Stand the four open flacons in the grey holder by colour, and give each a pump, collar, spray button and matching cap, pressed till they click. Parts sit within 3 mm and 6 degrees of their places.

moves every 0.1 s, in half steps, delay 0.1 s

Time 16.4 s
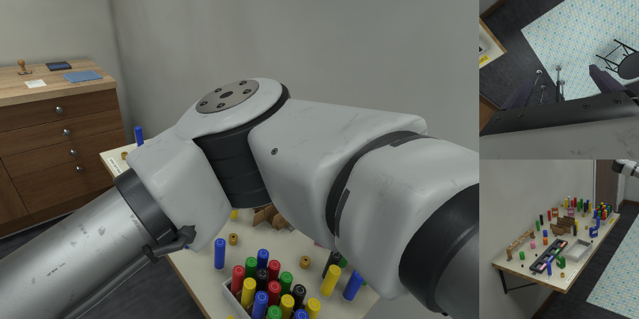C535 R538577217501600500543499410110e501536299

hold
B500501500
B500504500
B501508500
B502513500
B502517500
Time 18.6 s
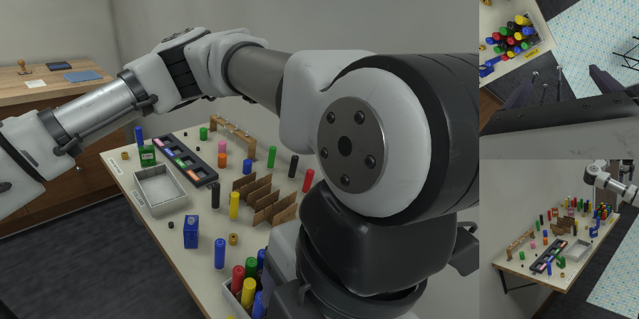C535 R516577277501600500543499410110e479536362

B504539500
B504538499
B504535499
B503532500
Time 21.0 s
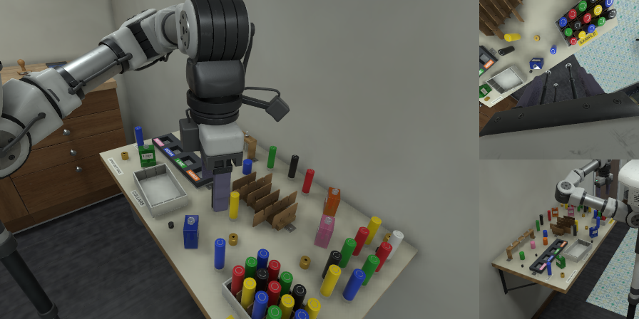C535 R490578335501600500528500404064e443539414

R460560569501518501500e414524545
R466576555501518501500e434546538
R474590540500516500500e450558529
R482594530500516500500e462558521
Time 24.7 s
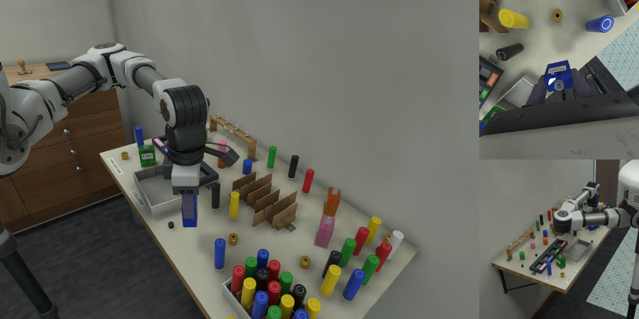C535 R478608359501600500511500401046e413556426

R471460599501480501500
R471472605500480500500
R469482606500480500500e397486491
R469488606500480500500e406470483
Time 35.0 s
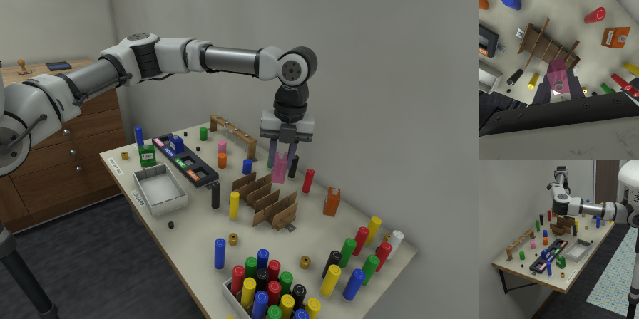C535 R527599383501600500600499493030e445550416

R420500570501480501500
R419500568500480500500
R419498568500480500500
R422498568499480501500
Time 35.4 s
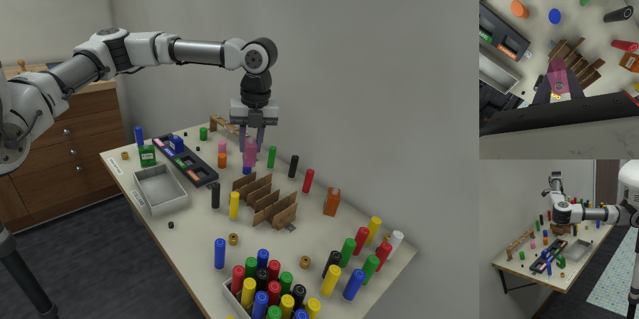C535 R507599400501600500599499510030e420550425

R422498568499480501500e413508511
R419500568500480500500e409510507
R419500568501480501500e411510503
R420498567501480501500e417504497
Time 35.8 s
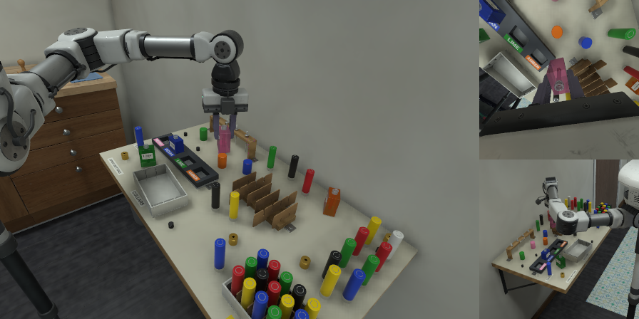C535 R490599415501600500597499525030e400552426

R422500568500480500500e415504493
R420498570500480500500
R419498568500480500500
R419500568500480500500
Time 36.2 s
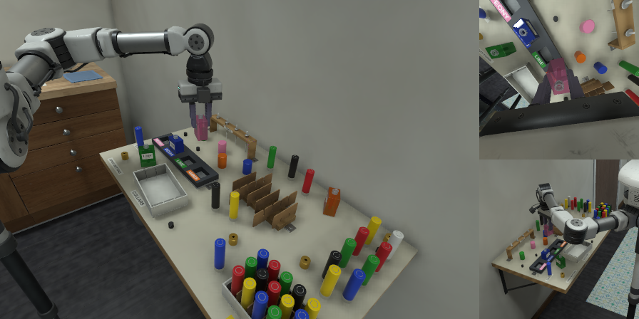C535 R472599430501600500592499539030e382552424

R422502568501480501500
R422506568501480501500
R422514568500480500500
R423526564500480500500
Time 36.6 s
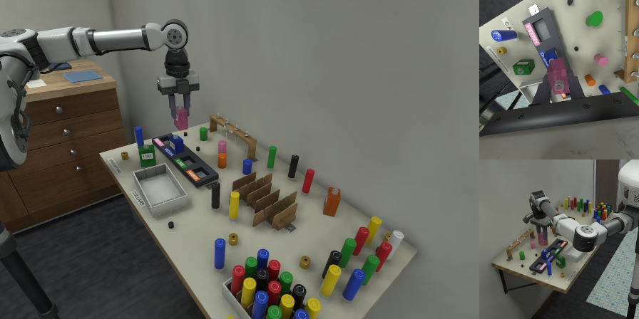C535 R455600445501600501585499553030e368554420

R429538562500480500500
R444552548500484500500
R468564527500490500500
R487560509
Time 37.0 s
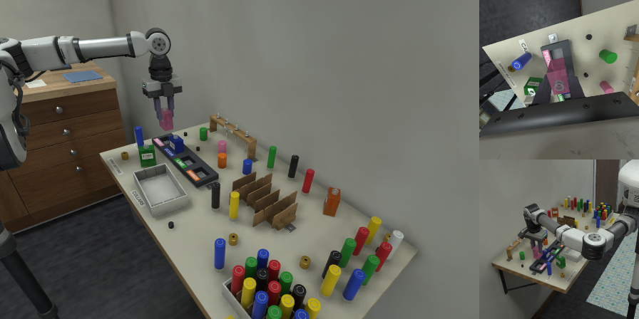C535 R443611455501600500578499563030e361560416

R497544503
R500524500
hold
hold
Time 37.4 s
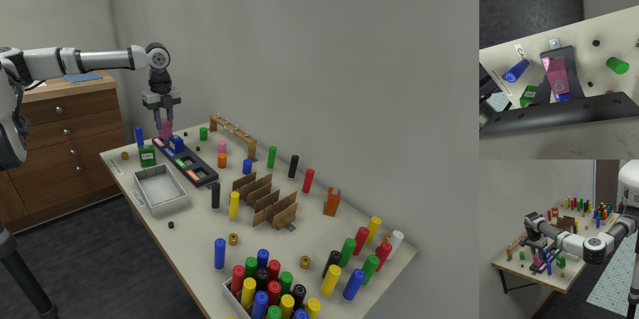C535 R443618455501600500578499563030e360563416

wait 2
R501504501
R501508501
R501510501
R500510500501498501500
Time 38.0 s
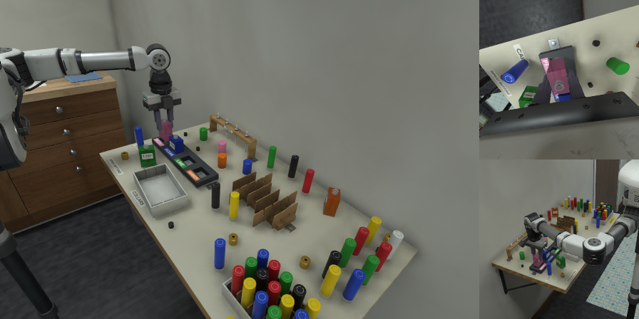C535 R443619456501600500578499563030e361563416

R500510500
R500512500500500500500
R500514500
R500516500
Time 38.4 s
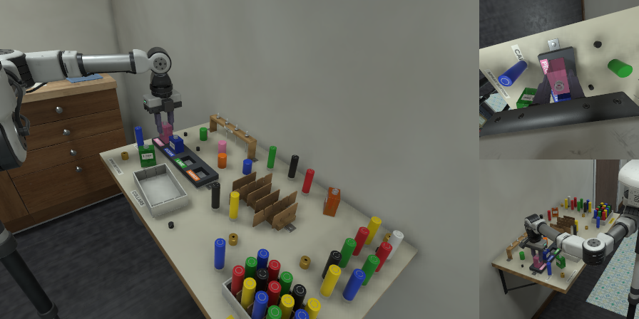C535 R443622456500600501578499563030e361565416

R500516500
R500514500
R500508500
hold
